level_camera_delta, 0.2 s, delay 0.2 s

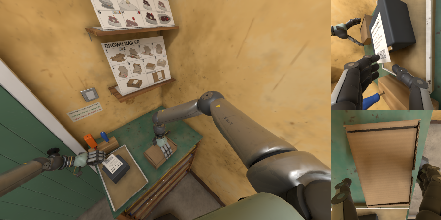R -33 739 424, 1 100 0, 71 -1 -70, 126, tips 0 -88 137, 23 86 139, 0 85 140, -23 86 139. L -411 720 333, 78 53 34, -49 85 -21, 28, tips 0 24 145, 23 -22 147, 0 -22 146, -23 -22 147. Base. Head -16 41. Camera 1657, 0 66 75, 100 0 0

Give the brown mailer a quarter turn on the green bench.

R501524500500500500500t500508505i500492505m500493505r500493505 L500500500t500500500i500500499m500500500r500500500 B500500500
